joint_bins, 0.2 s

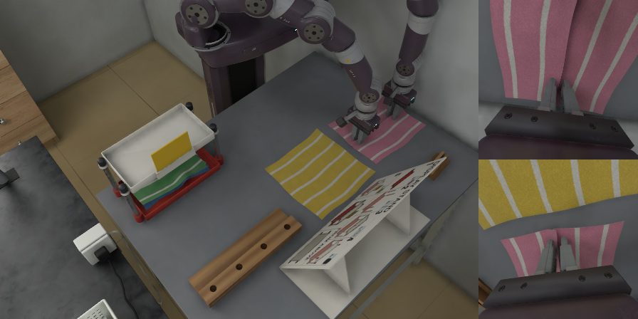R joints -45 77 28 44 0 31 -51, 394 144 13, 0 0 -100, -100 -10 0, 14. L joints 21 65 30 83 2 2 74, 381 311 13, 0 0 -100, -99 -11 0, 14. Torso joints 845. Base. Camera 981 -606 1122, -54 27 -80, 54 84 -8

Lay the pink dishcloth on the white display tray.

128 128 128 128 128 127 128 23 128 127 129 128 130 128 125 23 128 128 128 128
